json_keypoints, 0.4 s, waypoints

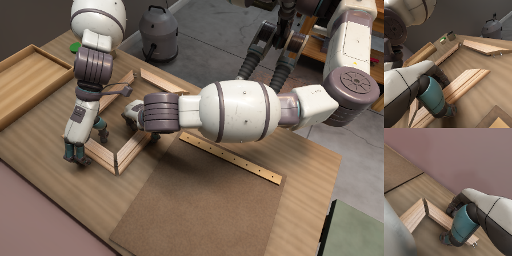R 957 -252 22, 4 0 -100, 100 8 4, 59, tips 21 18 153, 30 98 154, 6 98 155. L 821 -165 22, 0 -4 -100, 17 98 -4, 59, tips 22 -17 153, 30 -97 154, 6 -97 154. Base. Camera 1097 162 640, -49 -28 -83, -53 85 3
{"right": {"points": [953.1, -251.9, 141.9, 917.7, -255.0, 20.5, 996.9, -248.4, 23.3], "thumb": [21.0, 17.8, 152.8], "index": [29.6, 97.8, 154.2], "middle": [6.1, 97.6, 154.6]}, "left": {"points": [821.1, -160.7, 141.6, 827.7, -125.9, 20.3, 814.1, -204.0, 23.1], "thumb": [21.6, -17.5, 153.2], "index": [29.6, -97.1, 154.4], "middle": [5.8, -97.4, 154.3]}, "base": [0.0, 0.0, 0.000]}

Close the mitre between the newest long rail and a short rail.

{"right": {"points": [953.0, -251.9, 145.9, 917.8, -255.0, 24.5, 996.8, -248.4, 27.4], "thumb": [20.9, 17.0, 152.8], "index": [29.6, 97.6, 154.2], "middle": [5.2, 97.8, 154.5]}, "left": {"points": [822.5, -161.9, 143.6, 828.3, -128.9, 22.1, 815.6, -204.4, 25.2], "thumb": [21.5, -19.8, 153.2], "index": [29.5, -97.3, 154.4], "middle": [5.9, -97.5, 154.3]}, "base": [0.1, 0.1, 0.001]}
